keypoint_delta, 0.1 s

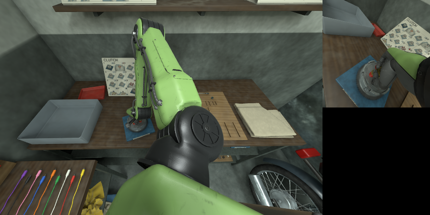R -172 583 348, -6 100 -2, -63 -2 77, 5, tips 17 32 106, 18 62 108, 6 43 74, -10 40 66. Base. Head -66 52. Camera 679, 0 79 61, 100 0 0

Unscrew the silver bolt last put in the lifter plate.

R500500500497501504503501496t500505500i500495500m500500500r500500500 B500500500
